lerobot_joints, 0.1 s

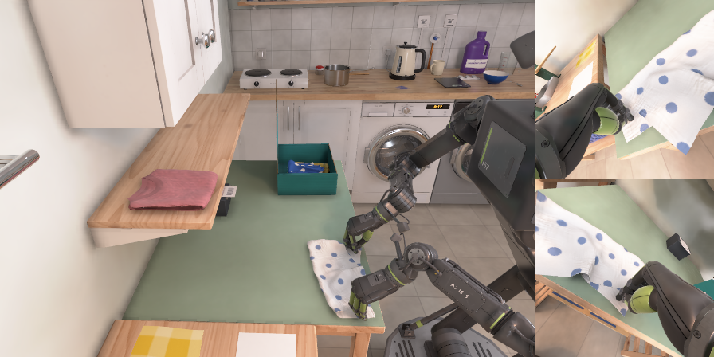R joints 35 23 -69 113 1 -88 69, 430 -34 835, 9 -1 -100, 100 3 9, 0, tips 11 50 121, 21 44 123, 1 51 126, -12 47 122, -28 49 109. L joints 20 41 -45 118 9 -76 58, 450 194 836, 8 1 -100, -99 -8 -8, 0, tips 12 -51 121, 21 -46 124, 1 -50 126, -13 -47 121, -28 -49 109. Torso joints 459. Base. Camera 647 851 1625, 6 -86 -51, -100 -5 -3
{"right_j1.pos": 34.6, "right_j2.pos": 23.0, "right_j3.pos": -68.6, "right_j4.pos": 112.7, "right_j5.pos": 1.1, "right_j6.pos": -88.0, "right_j7.pos": 68.9, "right_grip.pos": 0, "right_thumb_x.pos": 11.4, "right_thumb_y.pos": 50.5, "right_thumb_z.pos": 120.8, "right_index_x.pos": 20.7, "right_index_y.pos": 43.6, "right_index_z.pos": 123.2, "right_middle_x.pos": 1.2, "right_middle_y.pos": 51.2, "right_middle_z.pos": 125.8, "right_ring_x.pos": -12.4, "right_ring_y.pos": 47.0, "right_ring_z.pos": 121.7, "right_little_x.pos": -27.6, "right_little_y.pos": 48.9, "right_little_z.pos": 109.2, "left_j1.pos": 20.0, "left_j2.pos": 41.3, "left_j3.pos": -44.7, "left_j4.pos": 118.1, "left_j5.pos": 8.6, "left_j6.pos": -76.4, "left_j7.pos": 58.1, "left_grip.pos": 0, "left_thumb_x.pos": 12.2, "left_thumb_y.pos": -51.3, "left_thumb_z.pos": 120.7, "left_index_x.pos": 21.3, "left_index_y.pos": -45.7, "left_index_z.pos": 124.0, "left_middle_x.pos": 1.5, "left_middle_y.pos": -49.9, "left_middle_z.pos": 125.9, "left_ring_x.pos": -12.9, "left_ring_y.pos": -46.8, "left_ring_z.pos": 121.3, "left_little_x.pos": -27.5, "left_little_y.pos": -48.9, "left_little_z.pos": 109.2, "t1.pos": 458.7, "forward.pos": 0.0, "left.pos": 0.0, "turn_left.pos": 0.0}

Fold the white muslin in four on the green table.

{"right_j1.pos": 33.6, "right_j2.pos": 24.7, "right_j3.pos": -68.7, "right_j4.pos": 114.6, "right_j5.pos": 1.6, "right_j6.pos": -87.4, "right_j7.pos": 68.6, "right_grip.pos": 0, "right_thumb_x.pos": 19.8, "right_thumb_y.pos": 78.4, "right_thumb_z.pos": 103.7, "right_index_x.pos": 19.0, "right_index_y.pos": 27.0, "right_index_z.pos": 114.0, "right_middle_x.pos": 4.8, "right_middle_y.pos": 39.0, "right_middle_z.pos": 119.5, "right_ring_x.pos": -12.4, "right_ring_y.pos": 47.0, "right_ring_z.pos": 121.7, "right_little_x.pos": -27.0, "right_little_y.pos": 48.8, "right_little_z.pos": 109.0, "left_j1.pos": 17.5, "left_j2.pos": 41.4, "left_j3.pos": -44.3, "left_j4.pos": 120.3, "left_j5.pos": 6.7, "left_j6.pos": -78.6, "left_j7.pos": 60.9, "left_grip.pos": 0, "left_thumb_x.pos": 20.0, "left_thumb_y.pos": -77.5, "left_thumb_z.pos": 104.5, "left_index_x.pos": 18.3, "left_index_y.pos": -28.2, "left_index_z.pos": 114.7, "left_middle_x.pos": 5.4, "left_middle_y.pos": -37.3, "left_middle_z.pos": 119.1, "left_ring_x.pos": -12.9, "left_ring_y.pos": -46.7, "left_ring_z.pos": 121.3, "left_little_x.pos": -27.6, "left_little_y.pos": -48.8, "left_little_z.pos": 109.2, "t1.pos": 458.5, "forward.pos": -0.1, "left.pos": 0.0, "turn_left.pos": 0.0}
